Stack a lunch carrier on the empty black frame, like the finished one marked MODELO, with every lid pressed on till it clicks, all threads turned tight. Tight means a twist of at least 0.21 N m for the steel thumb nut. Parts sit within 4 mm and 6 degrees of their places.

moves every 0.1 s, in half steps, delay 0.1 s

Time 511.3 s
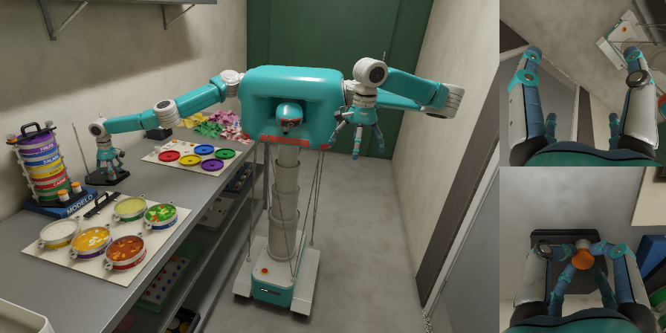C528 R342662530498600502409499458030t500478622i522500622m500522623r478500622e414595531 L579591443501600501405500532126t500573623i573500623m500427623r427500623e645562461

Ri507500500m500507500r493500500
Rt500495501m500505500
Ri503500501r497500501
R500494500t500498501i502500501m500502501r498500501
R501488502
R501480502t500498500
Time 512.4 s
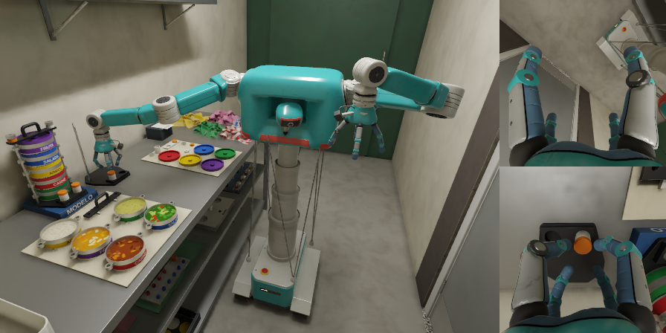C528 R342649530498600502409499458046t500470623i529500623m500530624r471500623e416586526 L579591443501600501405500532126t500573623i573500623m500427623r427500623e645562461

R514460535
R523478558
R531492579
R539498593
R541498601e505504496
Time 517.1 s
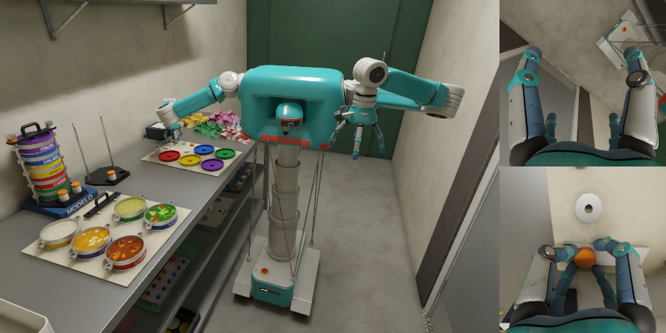C528 R389668638500600502410500457032t500484621i529500624m500529624r484500621e405607567 L580591443501600501405500532126t500573623i573500623m500427623r427500623e645562461

Rt500524481r534500470
Rt500522483r532500473
Rt500521484i452500461r531500474
Rt500521485
hold
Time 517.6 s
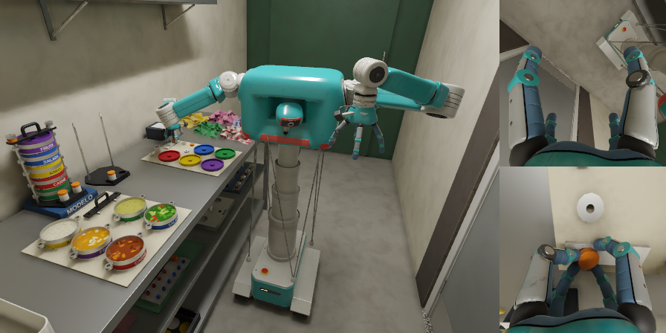C528 R389668638499600502410500457028t500488618i529500625m500529624r488500618e405607567 L580591443501600501405500532126t500573623i573500623m500427623r427500623e645562461

Rt500520486i452500463m500451462r530500475
Rt500513492i460500474m500459474r522500485e503508497
Rt500497501i481500491m500480491r501500499
R498502494t500484505i499500498m500499498r485500505e506512498
Rt500483505i501500499m500501499r482500505
Rt500484504i501500499m500501499r481500505
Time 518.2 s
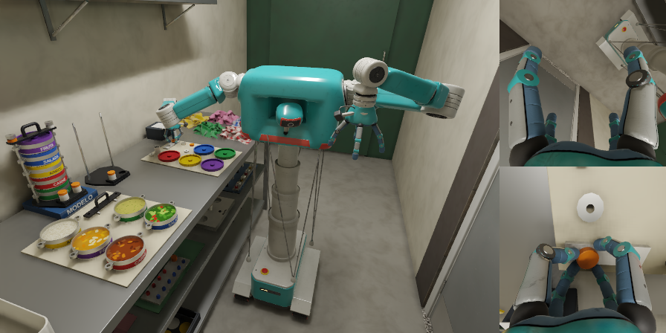C528 R388668638499600502410500457036t500479621i529500624m500529624r482500620e406609567 L579591443501600501405500532126t500573623i573500623m500427623r427500623e645561461

Rt500494501i501500499m500501499r490500502
R500500500499500498500t500496501r497500501
Rr501500500
hold
R501498502i500500501m500500501e504512501
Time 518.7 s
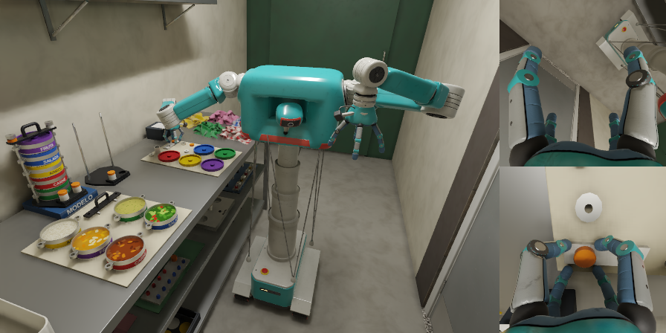C528 R388669637500600501410501457046t500471623i530500623m500530623r469500624e406609567 L579591443501600501405500532126t500573623i573500623m500427623r427500623e645562461

Re509518502
R501496502e509518502
R501488502e506512500
R502478499t500501500e502506501
R502462499e498494499
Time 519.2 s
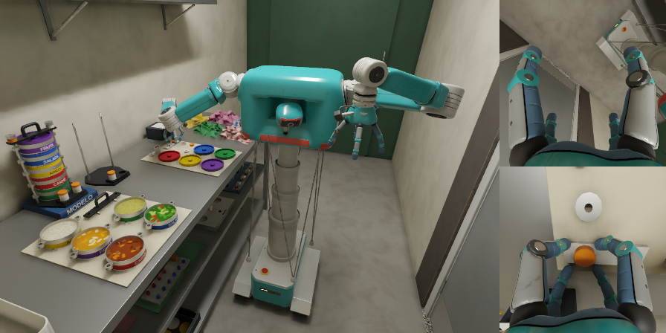C528 R388667637500600501410501457048t500469624i530500624m500530624r470500624e408613567 L579591443501600501405500532126t500573623i573500623m500427623r427500623e645562461

R501452502
R501456502
R500468500
R500482500
hold
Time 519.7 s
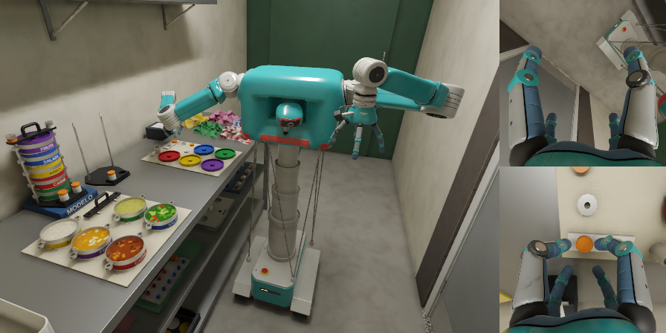C528 R388657637500600501410501457046t500470623i530500624m500530624r470500624e406610566 L579591443501600501405500532126t500573623i573500623m500427623r427500623e645562461

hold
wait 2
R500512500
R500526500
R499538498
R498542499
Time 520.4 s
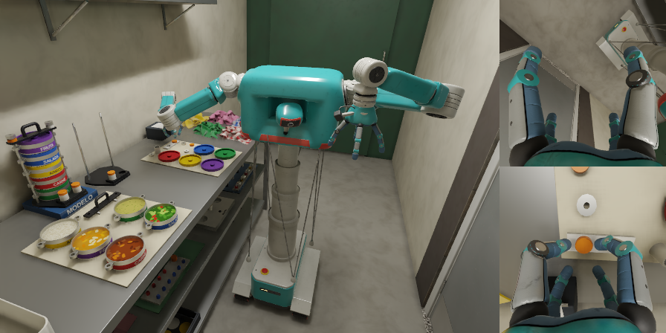C528 R388663637500600501410501457046t500470623i530500624m500530624r470500624e407612566 L579591443501600501405500532126t500573623i573500623m500427623r427500623e645562461

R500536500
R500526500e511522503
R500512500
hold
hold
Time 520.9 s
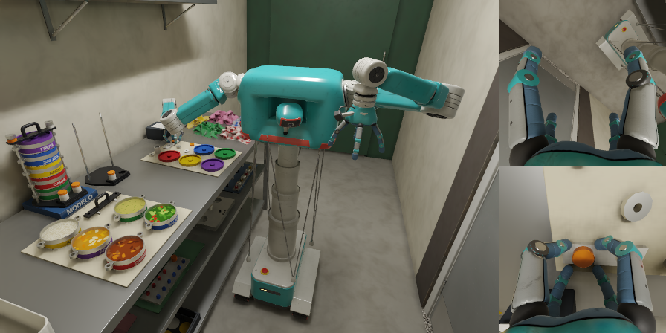C528 R388668637500600501410501457046t500471623i530500624m500530624r470500624e409616567 L579591443501600501405500532126t500573623i573500623m500427623r427500623e645562461

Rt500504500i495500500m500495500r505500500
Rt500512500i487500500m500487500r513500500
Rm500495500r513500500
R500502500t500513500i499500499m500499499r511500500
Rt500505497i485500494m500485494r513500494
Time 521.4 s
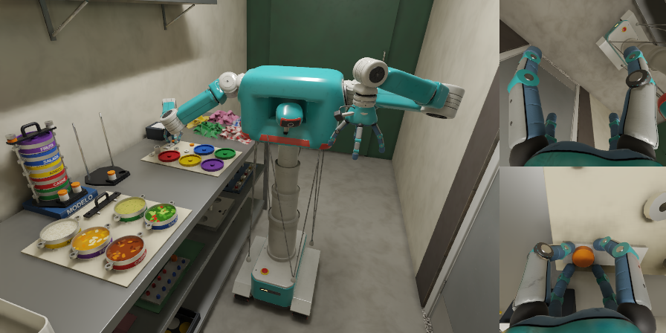C528 R388668637500600501410501457036t500480624i528500626m500529625r475500626e409616567 L579591443501600501405500532126t500573623i573500623m500427623r427500623e645562461

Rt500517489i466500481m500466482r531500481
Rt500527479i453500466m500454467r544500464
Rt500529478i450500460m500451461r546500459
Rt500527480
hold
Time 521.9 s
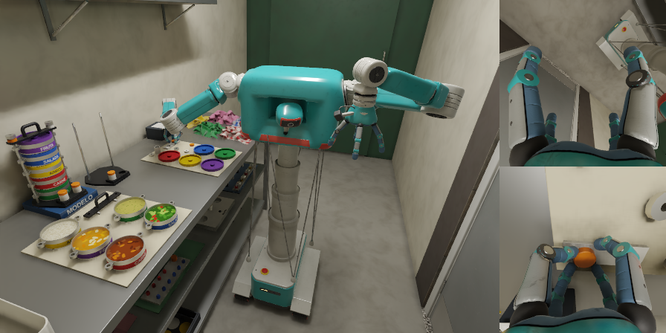C528 R388668637500600501410500456030t500484620i530500625m500528624r477500625e409616567 L579591443501600501405500532126t500573623i573500623m500427623r427500623e645562461

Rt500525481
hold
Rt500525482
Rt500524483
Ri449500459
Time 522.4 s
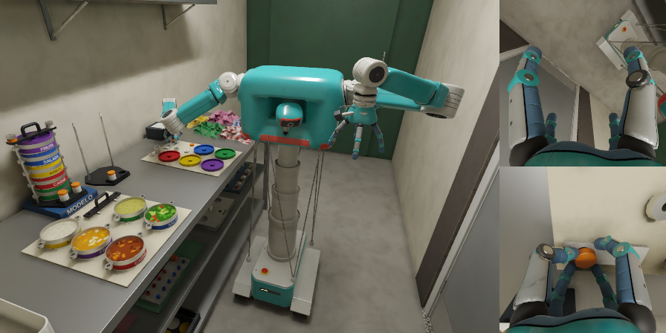C528 R388668637500600501410500455029t500485619i530500625m500527624r477500625e409616567 L579591443501600500405500532126t500573623i573500623m500427623r427500623e645562461

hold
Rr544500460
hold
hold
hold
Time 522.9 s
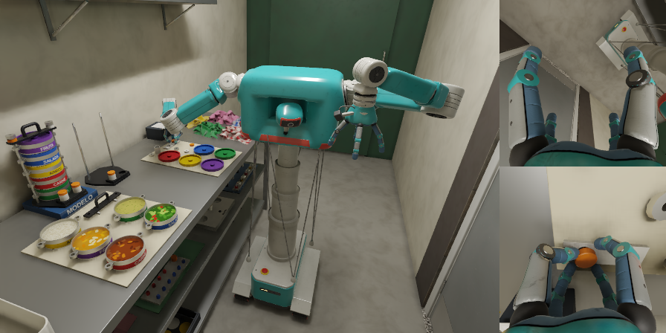C528 R388668637500600501411500455029t500485619i530500625m500527624r477500625e409616568 L579591443501600500405500532126t500573623i573500623m500427623r427500623e645562461

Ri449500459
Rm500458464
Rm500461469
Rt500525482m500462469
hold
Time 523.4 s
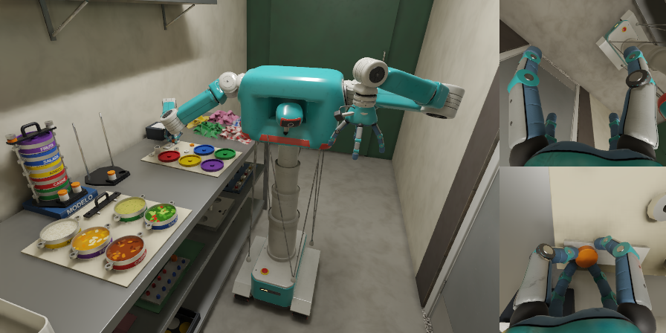C528 R388668637500600501411501454022t500484620i530500625m500520621r478500624e409616567 L579591443501600501405500532126t500573623i573500623m500427623r427500623e645562461

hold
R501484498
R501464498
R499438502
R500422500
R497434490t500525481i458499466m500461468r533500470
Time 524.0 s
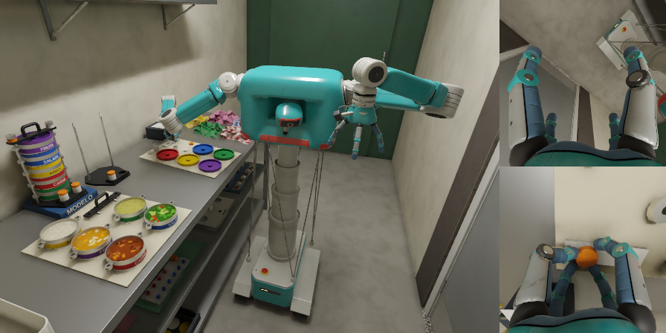C528 R388658637500600502410501456022t500484619i524500624m500520621r487500619e407612566 L579591443501600501405500532126t500573623i573500623m500427623r427500623e645562461

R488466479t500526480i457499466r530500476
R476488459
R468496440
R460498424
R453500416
